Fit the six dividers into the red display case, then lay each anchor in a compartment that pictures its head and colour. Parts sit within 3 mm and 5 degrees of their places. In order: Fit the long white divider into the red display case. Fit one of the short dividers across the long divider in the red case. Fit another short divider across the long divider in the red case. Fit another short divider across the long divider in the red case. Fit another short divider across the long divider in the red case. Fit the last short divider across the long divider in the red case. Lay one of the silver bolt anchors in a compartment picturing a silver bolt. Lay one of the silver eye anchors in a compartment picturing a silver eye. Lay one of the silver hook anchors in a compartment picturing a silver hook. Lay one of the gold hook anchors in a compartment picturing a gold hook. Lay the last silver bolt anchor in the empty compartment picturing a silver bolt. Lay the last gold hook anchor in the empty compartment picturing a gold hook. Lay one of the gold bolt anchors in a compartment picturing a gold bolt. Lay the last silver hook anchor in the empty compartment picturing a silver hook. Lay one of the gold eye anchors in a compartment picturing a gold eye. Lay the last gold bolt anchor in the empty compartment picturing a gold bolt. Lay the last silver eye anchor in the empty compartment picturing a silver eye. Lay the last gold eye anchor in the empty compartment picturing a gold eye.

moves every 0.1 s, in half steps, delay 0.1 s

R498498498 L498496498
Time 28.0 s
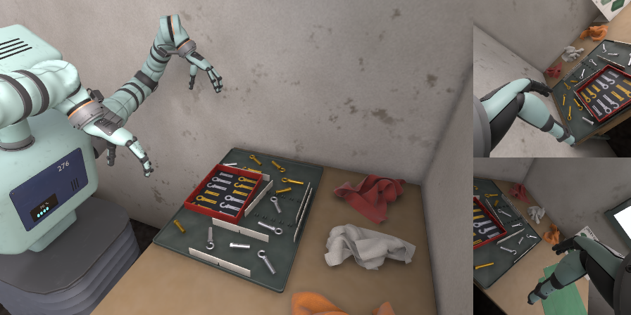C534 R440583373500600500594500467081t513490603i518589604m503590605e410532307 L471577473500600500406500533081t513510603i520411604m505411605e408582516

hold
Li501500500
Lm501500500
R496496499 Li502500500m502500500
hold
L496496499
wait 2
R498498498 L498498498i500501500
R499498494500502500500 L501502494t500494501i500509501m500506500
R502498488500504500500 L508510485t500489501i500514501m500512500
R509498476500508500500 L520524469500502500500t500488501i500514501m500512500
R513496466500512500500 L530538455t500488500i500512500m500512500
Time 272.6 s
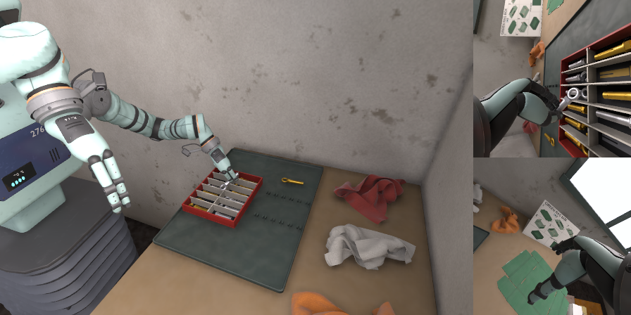C534 R451564332500600500569500428081t513490603i518589604m503590605e389510290 L491638431541589520458499591006t512472604i519452605m505453605e415620494

L481498523503536493500
L481498523503538493500e474480528
L481496523503538492500
L483496523501536492500
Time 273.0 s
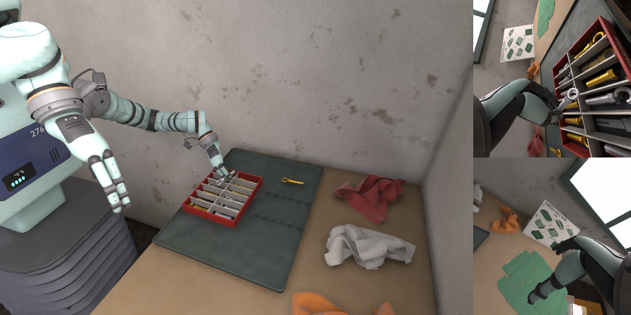C534 R451564332500600500569500428081t513490603i518589604m503590605e389510290 L487638436550586509485499599006t512472604i519452605m505453605e409615501

L483498525501536492500
L481498525501536492500
L481498523499536492500e483494511
L483498523499538492500t500482494e487498506
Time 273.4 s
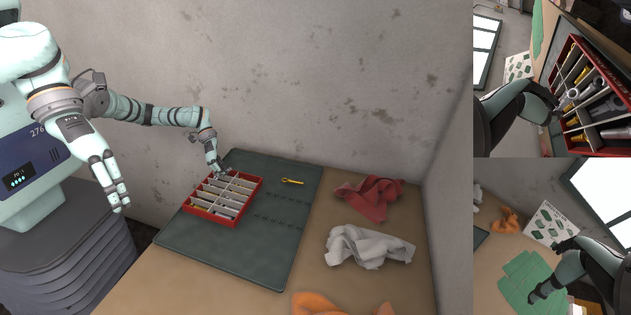C534 R451564332500600500569500428081t513490603i518589604m503590605e389510290 L484638441556583494513499599006t512472604i519452605m505453605e404612505

L483498523499536492500
L483498523499536492500
L485502520499534492500
L487504518497530494500
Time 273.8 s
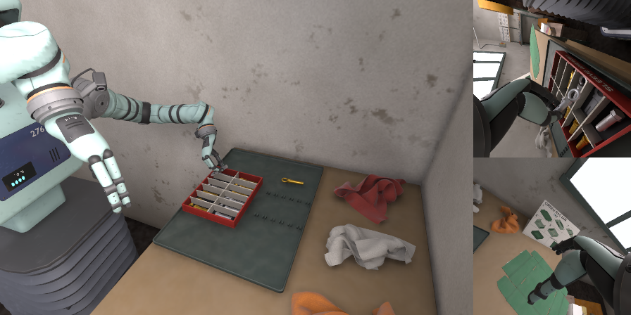C534 R451564332500600500569500428081t513490603i518589604m503590605e389510290 L480638446557579475542498591006t511472605i519453605m505453605e402611506

L490506514497522496500
L493506509500514498500
hold
hold
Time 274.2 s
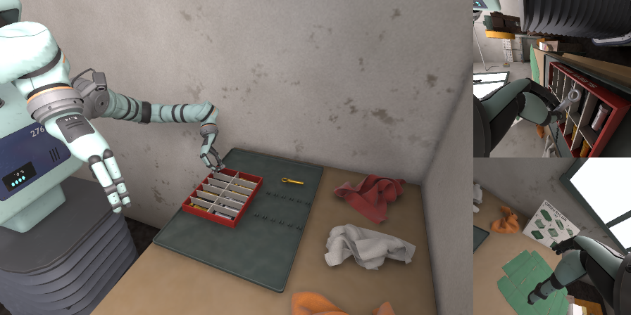C534 R451564332500600500569500428081t513490603i518589604m503590605e389510290 L479640448555577467552499585006t511472605i519453605m505453605e402611506

hold
L499500496497492507500t502482493
L501506496494486513500
L500514498495490509500
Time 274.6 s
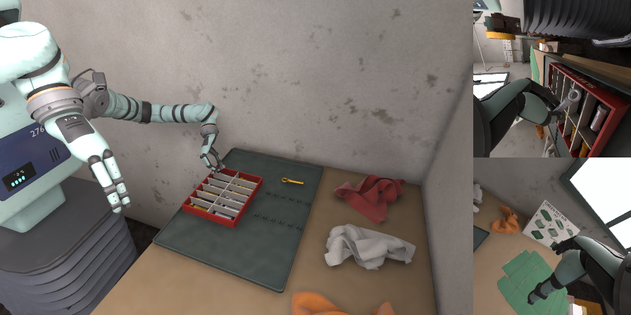C534 R451564332500600500569500428081t513490603i518589604m503590605e389510290 L479640448553579468549502587006t511472604i519453605m505453605e402611506

L498520498
L498522498
L498518498500500500500
L498512498
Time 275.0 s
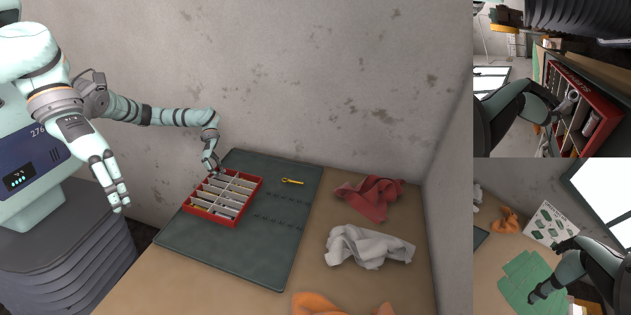C534 R451564332500600500569500428081t513490603i518589604m503590605e389510290 L479646448552580469546505588006t511472604i519453605m505453605e401614504

L498506500
L498502500
hold
hold
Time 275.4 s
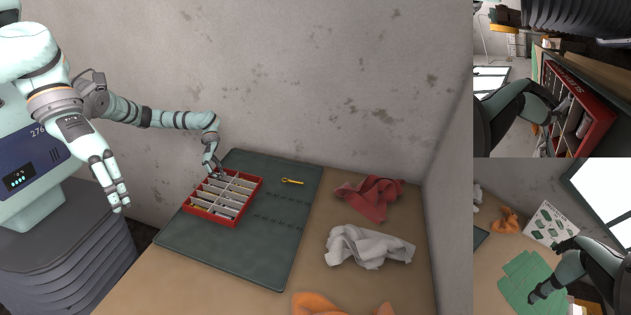C534 R451564332500600500569500428081t513490603i518589604m503590605e389510290 L479648448552580468547505588006t511472604i519453605m505453605e401615504

Lt503482493m499510495
Lt502486496i499506498m499507497
Lt501495499i500502499m500503499
Lt500501500i500499500m500499500
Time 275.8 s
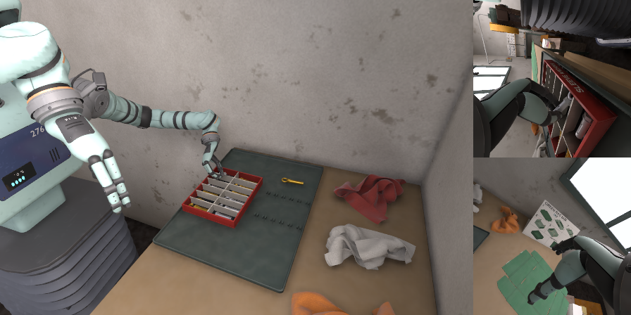C534 R451564332500600500569500428081t513490603i518589604m503590605e389510290 L479647448552580469546505588007t511472605i519453605m505453605e401614504

Lt500501500m500499500
Lt500501500i500498500m500498500
Lt500502500i500497500m500497500
Lt500506500i500492500m500491500
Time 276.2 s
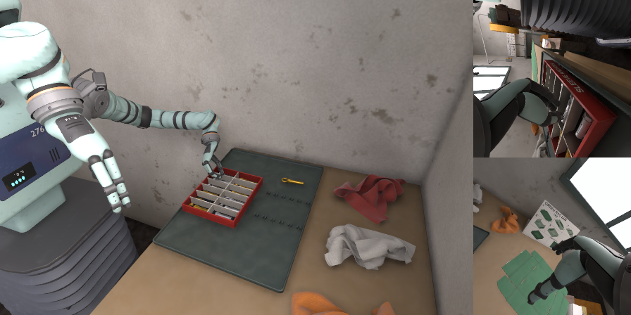C534 R451564332500600500569500428081t513490603i518589604m503590605e389510290 L479647448552580469546505588010t511474605i519451605m505451605e401614504

Lt501505500
hold
Lt501501500i501497501
Li501497501
